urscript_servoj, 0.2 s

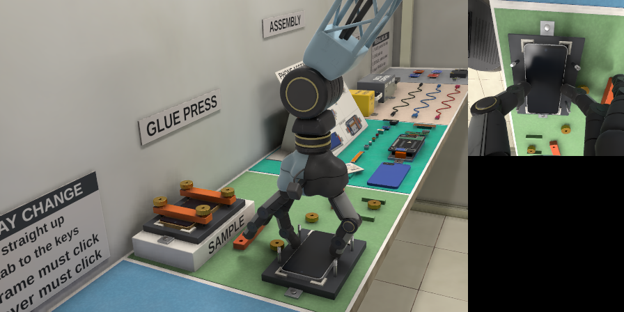R joints -7 21 8 125 -6 34 -1, 556 125 888, 0 -1 -100, 94 34 0, 55, tips 0 -40 176, 30 117 163, 0 38 178, -30 117 163. Torso joints 434. Base. Camera 33 704 1334, 74 -58 -34, -64 -77 -7
servoj([-0.1265, 0.3698, 0.1405, 2.1856, -0.1005, 0.5911, -0.0096])
rq_move(164)
set_thumb([0.000, -0.040, 0.176])
set_index([0.030, 0.117, 0.163])
set_middle([0.000, 0.038, 0.178])
set_ring([-0.030, 0.117, 0.163])
set_torso([0.434])
set_base([0.000, 0.000, 0.0000])

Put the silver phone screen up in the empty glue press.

servoj([-0.1280, 0.3599, 0.1383, 2.1776, -0.0944, 0.6088, 0.0019])
rq_move(160)
set_thumb([0.000, -0.042, 0.176])
set_index([0.030, 0.124, 0.158])
set_middle([0.000, 0.040, 0.178])
set_ring([-0.030, 0.125, 0.157])
